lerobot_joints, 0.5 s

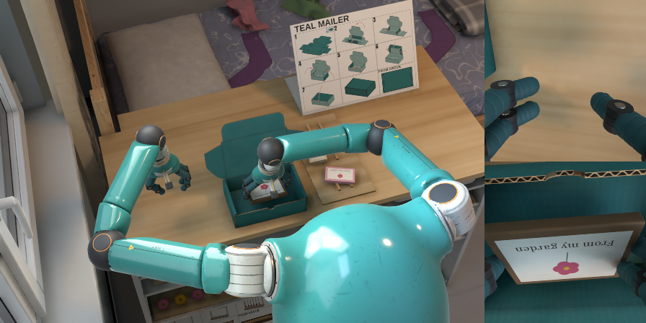R joints 88 21 -68 95 60 -96 0, 455 64 869, 25 -2 -97, 3 100 -1, 100, tips 0 -61 146, 12 61 146, -12 53 148. L joints 60 76 -31 104 89 -93 -52, 481 329 950, 9 -13 -99, 2 99 -13, 43, tips 0 30 145, 12 -29 147, -12 -30 147. Torso joints 454. Base. Camera -652 422 2374, 62 -16 -76, -29 -96 -3
{"right_j1.pos": 88.3, "right_j2.pos": 20.7, "right_j3.pos": -67.6, "right_j4.pos": 94.7, "right_j5.pos": 60.1, "right_j6.pos": -95.9, "right_j7.pos": -0.1, "right_grip.pos": 79, "right_thumb_x.pos": 0.0, "right_thumb_y.pos": -60.6, "right_thumb_z.pos": 146.1, "right_index_x.pos": 11.5, "right_index_y.pos": 60.7, "right_index_z.pos": 146.4, "right_middle_x.pos": -11.5, "right_middle_y.pos": 52.7, "right_middle_z.pos": 147.5, "left_j1.pos": 59.7, "left_j2.pos": 76.2, "left_j3.pos": -31.2, "left_j4.pos": 103.5, "left_j5.pos": 88.9, "left_j6.pos": -93.1, "left_j7.pos": -52.3, "left_grip.pos": 34, "left_thumb_x.pos": 0.0, "left_thumb_y.pos": 30.3, "left_thumb_z.pos": 145.3, "left_index_x.pos": 11.5, "left_index_y.pos": -29.5, "left_index_z.pos": 146.7, "left_middle_x.pos": -11.5, "left_middle_y.pos": -29.6, "left_middle_z.pos": 146.6, "t1.pos": 454.4, "forward.pos": 0.0, "left.pos": 0.0, "turn_left.pos": 0.0}

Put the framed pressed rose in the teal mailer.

{"right_j1.pos": 85.2, "right_j2.pos": 19.5, "right_j3.pos": -71.8, "right_j4.pos": 91.8, "right_j5.pos": 56.3, "right_j6.pos": -90.6, "right_j7.pos": -0.4, "right_grip.pos": 68, "right_thumb_x.pos": 0.0, "right_thumb_y.pos": -43.6, "right_thumb_z.pos": 147.3, "right_index_x.pos": 11.5, "right_index_y.pos": 43.0, "right_index_z.pos": 147.9, "right_middle_x.pos": -11.5, "right_middle_y.pos": 44.5, "right_middle_z.pos": 147.7, "left_j1.pos": 59.7, "left_j2.pos": 76.1, "left_j3.pos": -31.2, "left_j4.pos": 103.3, "left_j5.pos": 89.0, "left_j6.pos": -93.0, "left_j7.pos": -52.4, "left_grip.pos": 34, "left_thumb_x.pos": 0.0, "left_thumb_y.pos": 29.7, "left_thumb_z.pos": 145.5, "left_index_x.pos": 11.5, "left_index_y.pos": -29.6, "left_index_z.pos": 146.6, "left_middle_x.pos": -11.5, "left_middle_y.pos": -29.0, "left_middle_z.pos": 146.6, "t1.pos": 454.4, "forward.pos": -0.1, "left.pos": 0.0, "turn_left.pos": 0.0}
